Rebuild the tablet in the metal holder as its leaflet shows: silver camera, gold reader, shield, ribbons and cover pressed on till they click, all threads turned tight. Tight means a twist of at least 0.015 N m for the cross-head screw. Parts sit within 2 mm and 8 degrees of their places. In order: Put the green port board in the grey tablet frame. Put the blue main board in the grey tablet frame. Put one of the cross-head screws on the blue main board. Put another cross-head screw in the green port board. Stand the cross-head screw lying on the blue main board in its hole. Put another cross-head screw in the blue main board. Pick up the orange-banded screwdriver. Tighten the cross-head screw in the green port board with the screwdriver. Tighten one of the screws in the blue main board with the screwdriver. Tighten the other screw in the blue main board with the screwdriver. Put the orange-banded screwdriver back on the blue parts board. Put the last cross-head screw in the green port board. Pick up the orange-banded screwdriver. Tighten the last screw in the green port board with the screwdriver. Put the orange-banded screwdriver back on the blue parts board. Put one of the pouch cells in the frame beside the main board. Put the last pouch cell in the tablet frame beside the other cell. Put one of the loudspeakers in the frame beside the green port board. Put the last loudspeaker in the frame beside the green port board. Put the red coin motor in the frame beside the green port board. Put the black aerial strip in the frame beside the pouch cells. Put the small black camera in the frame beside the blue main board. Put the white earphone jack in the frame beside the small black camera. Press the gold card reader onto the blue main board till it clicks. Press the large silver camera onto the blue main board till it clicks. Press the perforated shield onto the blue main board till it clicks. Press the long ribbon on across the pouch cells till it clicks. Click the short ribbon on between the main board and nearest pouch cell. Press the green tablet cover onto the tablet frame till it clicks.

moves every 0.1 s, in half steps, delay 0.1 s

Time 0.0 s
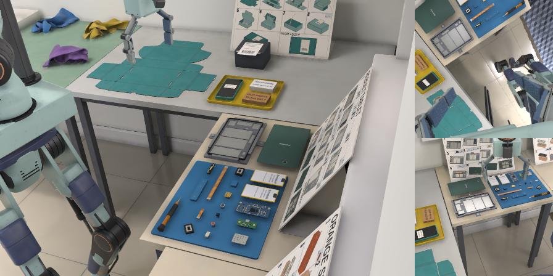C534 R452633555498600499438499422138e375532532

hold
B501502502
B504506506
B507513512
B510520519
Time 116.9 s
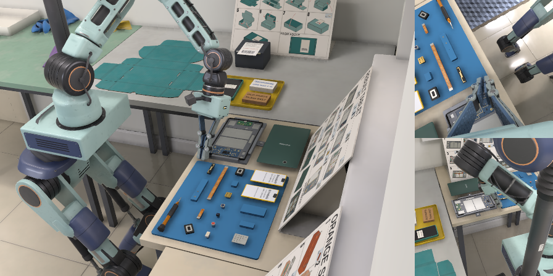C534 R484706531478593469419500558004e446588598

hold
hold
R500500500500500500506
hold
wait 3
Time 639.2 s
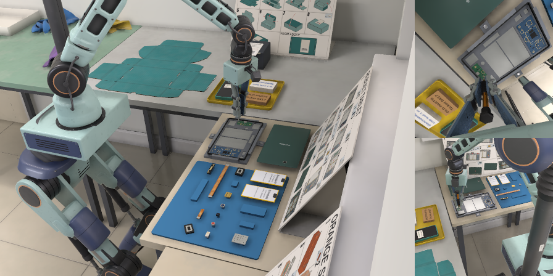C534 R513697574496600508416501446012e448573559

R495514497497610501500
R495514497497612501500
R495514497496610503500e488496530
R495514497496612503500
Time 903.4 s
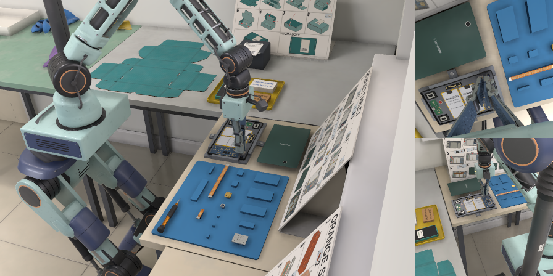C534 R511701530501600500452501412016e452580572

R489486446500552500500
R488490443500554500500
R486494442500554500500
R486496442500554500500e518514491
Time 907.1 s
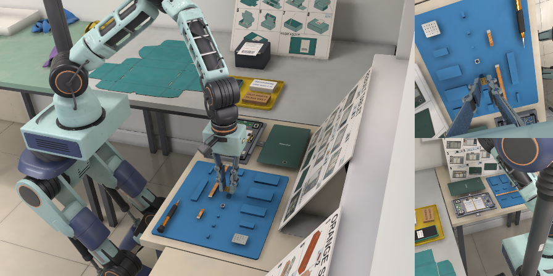C534 R500701491499600500407499537016e464591563

R486492593502500505500e473484569
R486498602502500505500e467484568
R484498606504500506500e463484567
R483502603504500506500e465490563
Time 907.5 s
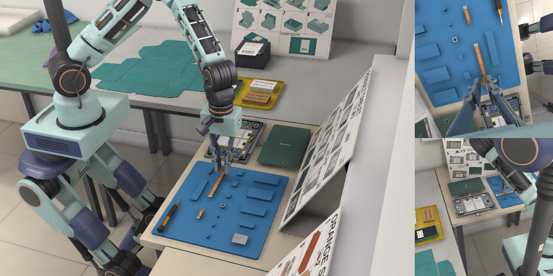C534 R497699512496600501407496537016e457587578

R486506598504500506500
R487510582502500505500
R489512568502500505500
R493514546
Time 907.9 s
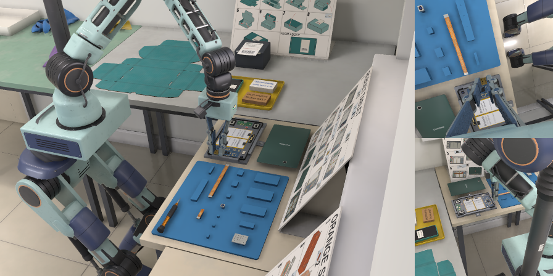C534 R494701532492600503407492537016e450586589

R495514529
R498510513
R500504504502500501500
R500500500
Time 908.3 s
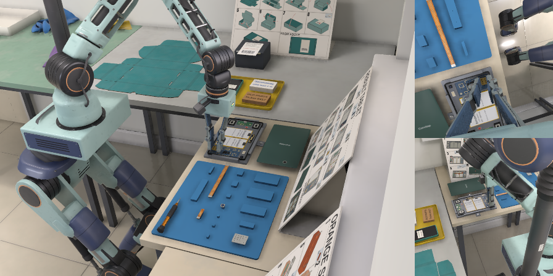C534 R493703538491600503408491537016e450586590

hold
hold
hold
R500504500
R500508500
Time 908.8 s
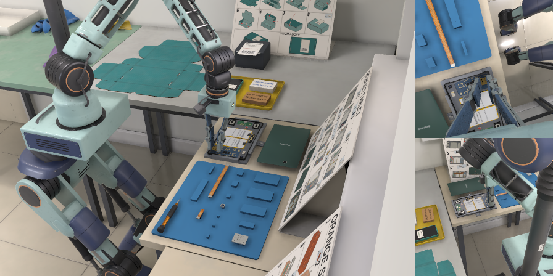C534 R493703538491600504408490537016e450586590

hold
R501504498
hold
R500502500500500500505
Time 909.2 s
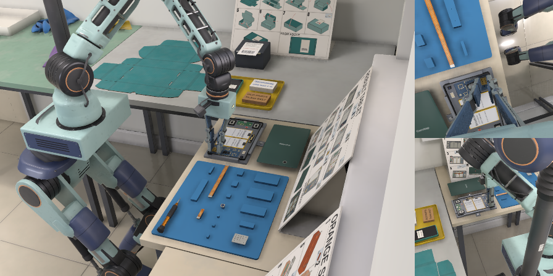C534 R493704538491600504408490537016e450587590

hold
hold
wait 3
R500496500
R500492500
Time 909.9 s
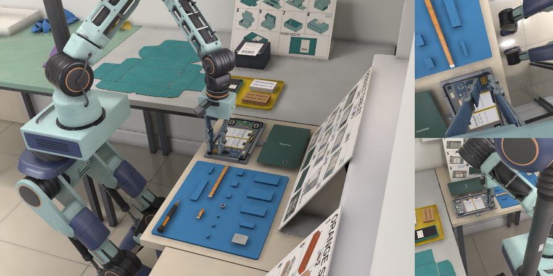C534 R493704538491600504408490537021e450587590

hold
R500496500
R500498500500500500479
hold
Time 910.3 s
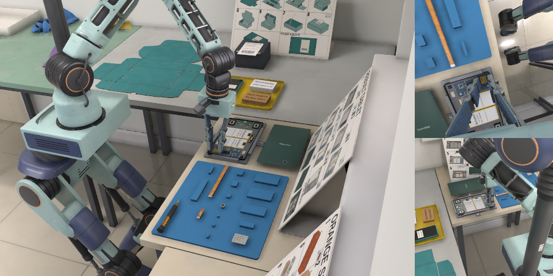C534 R493703538491600504408490537021e450586590

hold
hold
hold
hold
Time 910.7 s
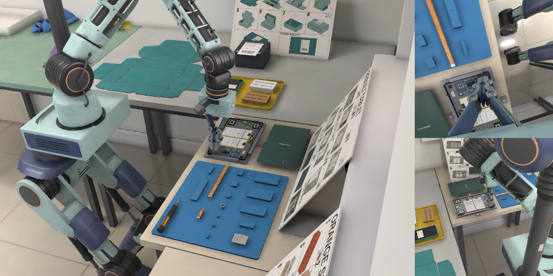C534 R493703538491600504408490537000e450586590

R500500500498500499500
R498504499496500489500
R497508501494500481500
R496506500494500484500
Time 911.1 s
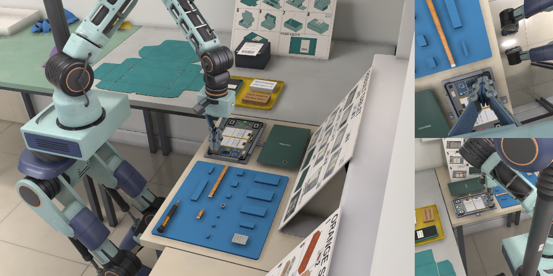C534 R493704538496600502407496537000e446584591

R498506499
R501508498e504508506
R500508500e508512506
R500510500e505508503
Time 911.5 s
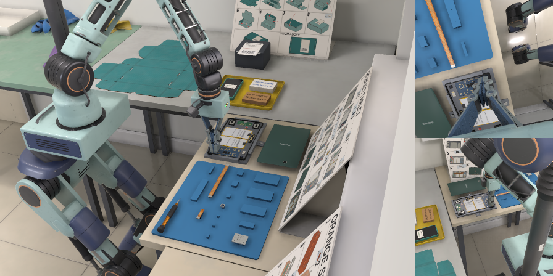C534 R492705537501600500407501537000e446584592

R500512500e507506499
R500516500e509508500
R500518500e509508500
hold
